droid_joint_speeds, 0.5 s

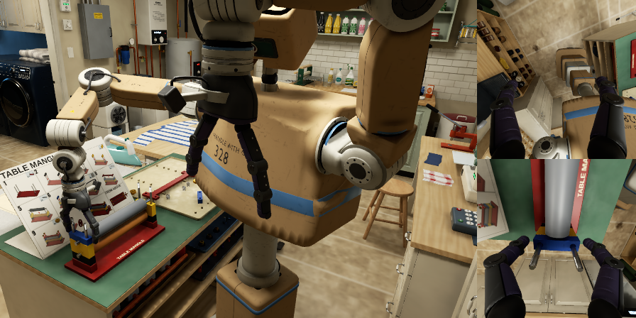R joints 101 49 -123 103 -65 2 30, 368 -369 132, 0 0 -100, -36 93 0, 90, tips 0 -54 146, 0 53 147. L joints 165 10 -142 91 -69 72 -122, 340 230 521, 0 0 -100, 0 -100 0, 126, tips 0 75 146, 0 -74 147. Torso joints 686. Base. Camera 606 541 725, -63 -68 -38, -74 67 4

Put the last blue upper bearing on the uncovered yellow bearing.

[0.42, 0.04, 0.05, 0.16, -0.30, 0.28, 0.09, 0.29, 0.000, 0.000, 0.000, 0.000, 0.000, 0.000, 0.00, 0.00, 0.00, 0.00, 0.00, 0.00, 0.00, 0.00, 0.000, 0.000, 0.000, 0.000, 0.000, 0.000, 0.000, 0.000, 0.000, 0.000]
